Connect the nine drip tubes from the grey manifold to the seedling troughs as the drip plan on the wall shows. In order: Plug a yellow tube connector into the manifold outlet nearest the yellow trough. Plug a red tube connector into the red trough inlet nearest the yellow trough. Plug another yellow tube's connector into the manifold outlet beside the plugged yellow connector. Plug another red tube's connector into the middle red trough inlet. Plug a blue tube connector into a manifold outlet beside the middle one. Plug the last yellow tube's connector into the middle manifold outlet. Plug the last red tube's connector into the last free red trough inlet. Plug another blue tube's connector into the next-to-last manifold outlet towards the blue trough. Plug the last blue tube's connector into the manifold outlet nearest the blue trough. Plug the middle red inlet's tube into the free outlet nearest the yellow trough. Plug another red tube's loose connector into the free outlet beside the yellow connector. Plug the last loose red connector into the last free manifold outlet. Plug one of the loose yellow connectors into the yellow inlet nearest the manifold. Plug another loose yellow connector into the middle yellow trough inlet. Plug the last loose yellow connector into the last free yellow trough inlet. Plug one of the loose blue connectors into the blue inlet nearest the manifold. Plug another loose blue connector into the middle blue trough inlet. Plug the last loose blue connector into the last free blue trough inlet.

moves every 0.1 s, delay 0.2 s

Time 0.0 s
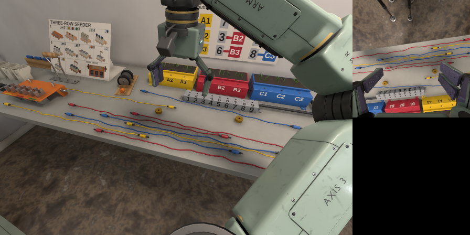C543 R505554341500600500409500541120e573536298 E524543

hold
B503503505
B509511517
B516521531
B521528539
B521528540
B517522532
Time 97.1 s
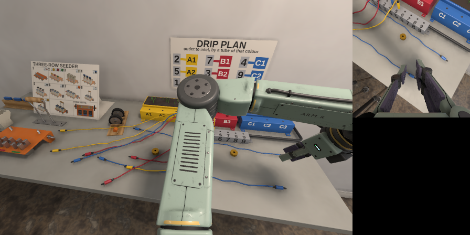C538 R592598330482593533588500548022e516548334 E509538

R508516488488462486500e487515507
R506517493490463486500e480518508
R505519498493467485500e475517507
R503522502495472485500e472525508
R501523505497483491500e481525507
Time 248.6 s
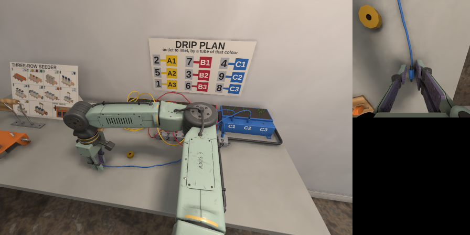C538 R425632349493600501481500402021e519570339 E509538

hold
hold
hold
hold
hold
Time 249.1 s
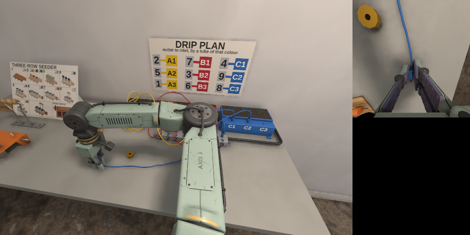C538 R425632348493600501481500402012e519571339 E509538

R501498501
R501479501
R501461500
R501469499
hold
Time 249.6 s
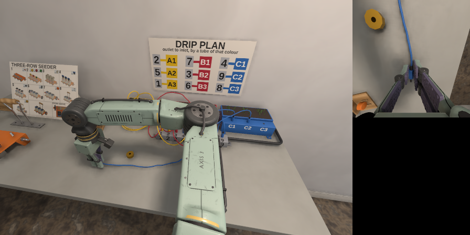C538 R425626348492600502481500402011e519569339 E509538

R500500501
Re501495499
hold
hold
R506490502500501500500
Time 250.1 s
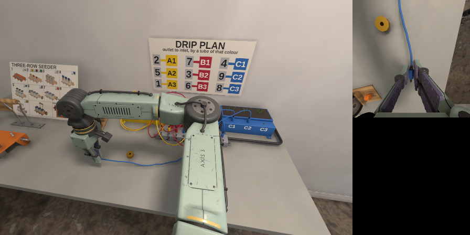C538 R425621349493600501481500402011e519565338 E509538

R513479505
R526472510500493501500
R538472514500483500500
R548473517500474496500e530492490
R553475517501469490500e522487490
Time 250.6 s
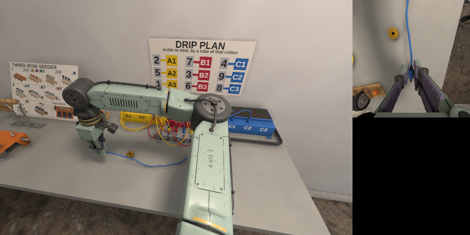C538 R431613351492600501484500401011e525562337 E509538

R555476518502469486500e518482489
R557478518504471484500e520467482
R560478517506473483500e524465478
R561479516508476483500e527474477
R560480516509480484500e529482476
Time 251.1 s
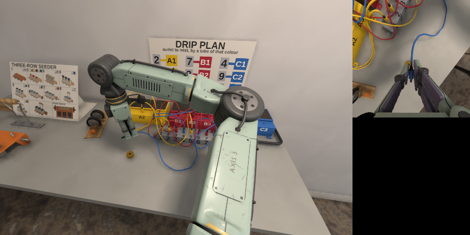C538 R463599361511599506540501409011e539554330 E509538

R561481516510484484500e531484473
R561481515511491484500e529484472
R561482515512498484500e525484472
R560484514512503485500e523491476
R560485513512505485500
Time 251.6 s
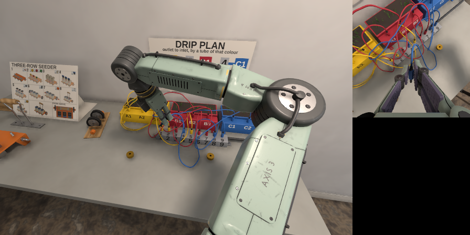C538 R495588369534589529564500423011e555543316 E509538

R562486513513504484500
R562487512512503483500
R561488512512502483500e517490470
R562489512513501483500e520497470
R562492511513499483500e525509472
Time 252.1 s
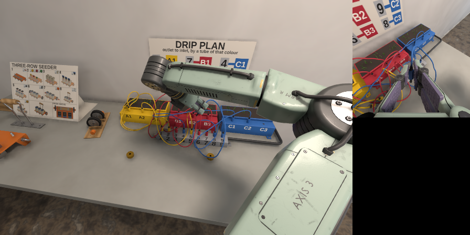C538 R529581376560567543559499419011e567539302 E509538

R563494511513497484500e528519471
R563497511513496484500e531529469
R563500510513494484500e530529464
R563505510514491484500e529530457
R562509510513489486500e528537453
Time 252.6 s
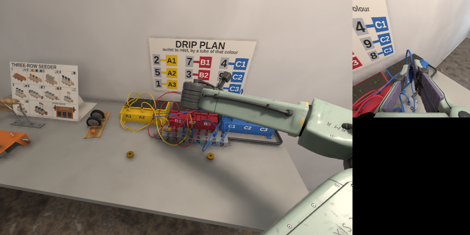C538 R559577382573539556561499421011e580544286 E509538

R558517510510486491500
R556525511506484494500
R549534511504482497500
R543542511503482499500
R533547512502483500500
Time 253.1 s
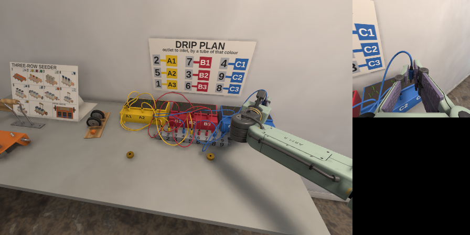C538 R594585388562510578578498438011e593561261 E509538

R522546512501486500500
R513539512501490500500
R507528512501494500500
R503515508
hold
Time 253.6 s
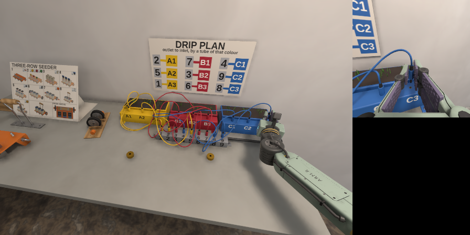C538 R608606394542507591591498458011e595582250 E509538

hold
hold
hold
R500504501501500499500
R499508501503500498500
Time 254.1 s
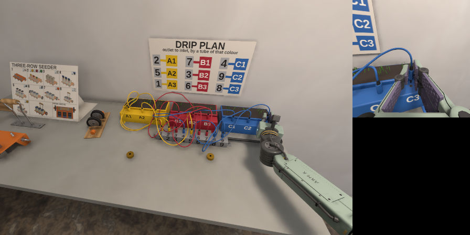C538 R609609395541507591591499459011e595586251 E509538

R499510500
R500509500
R500509500499499500500
R500509500
R499507500499500501500
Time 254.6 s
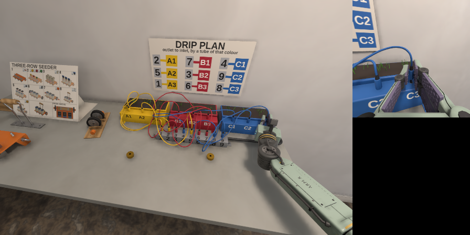C538 R609612395541503591591498459011e595592251 E509538

hold
hold
R499513501497500501500
R500520501496500502500
R500524501
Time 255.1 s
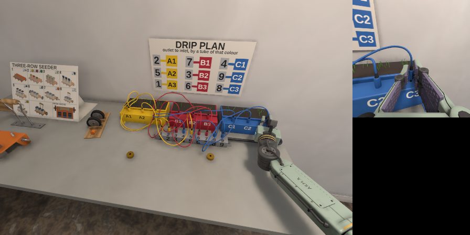C538 R609613395541503591591498459011e595594252 E509538

R500529501495500503500
R500529501
R500525501
R499516501496500503500
R499508501497499503500
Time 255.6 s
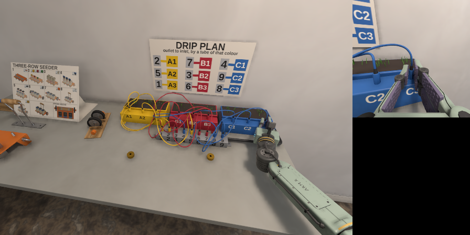C538 R609616396541503591591497459011e595596253 E509538

R499502500499499502500
R499496500500500501500
R499495499
R499495499501500500500
hold
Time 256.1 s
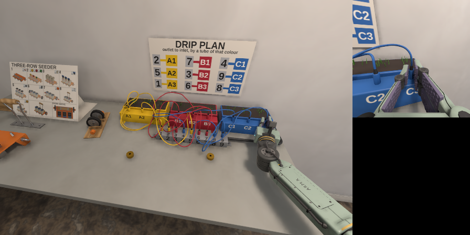C538 R609615395541504591591498459011e594595251 E509538

hold
R499495499501500500511
hold
hold
hold
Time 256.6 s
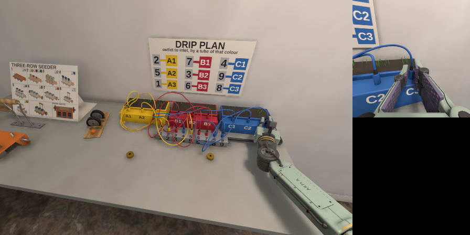C538 R608615395541503591591498459014e594595251 E509538

R500501499
R497500493
R493500485
R490497478
R488492474500500500528
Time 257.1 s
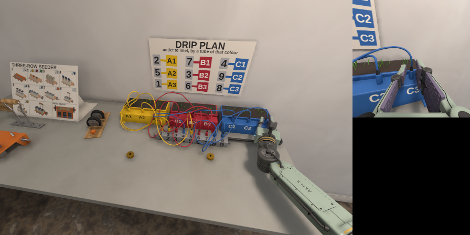C538 R608614393541503591591498459022e594594250 E509538

R490482478
R494473485
R495461484499502501500
R494452477497506502500
R493446471494512504500
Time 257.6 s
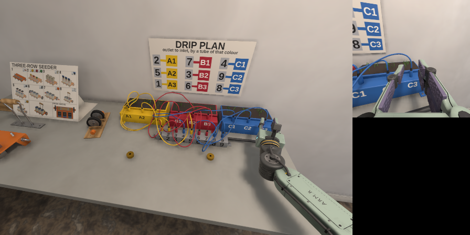C538 R603605382541503591591498459038e595588239 E509538

R493450467490516506500
R490467467487513508500e483437490
R487487467486507510500e488473478
R485505463492494506500e490510453
R484515460499483501500e485528431
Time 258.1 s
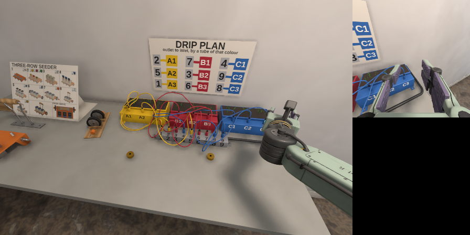C538 R598582365557523579581499442050e590553233 E509538

R487517465502483499500e483531438
R490515476502490500500e487524460
R495511489501495500500e493513482
Re497503495
hold
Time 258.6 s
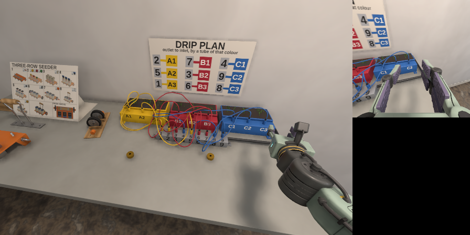C538 R591589349540526588591500459050e583563207 E509538

hold
R500500500
hold
hold
hold
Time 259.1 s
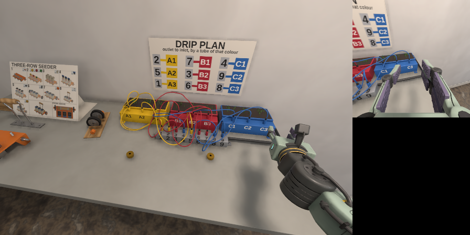C538 R591589348539526588592500460050e582563206 E509538

hold
hold
hold
hold
hold
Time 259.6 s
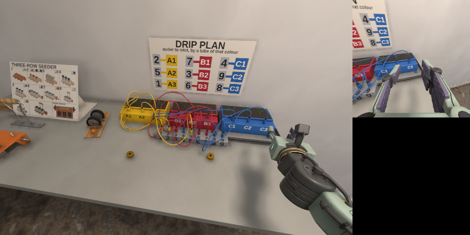C538 R591589348539526588592500460050e582563206 E509538

done
